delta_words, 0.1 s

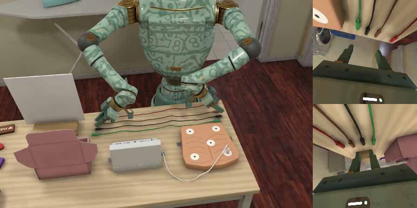R -293 1027 1060, -71 70 -9, 14 1 -99, 25. L 271 1003 1136, 69 71 10, -14 0 99, 66. Base. Camera 1080, -2 66 75, 100 2 0

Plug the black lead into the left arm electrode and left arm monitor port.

R right 2 down 13 near 1 tipaway 0 close 3 L left 1 down 18 away 1 cw 1 close 40 B500500500
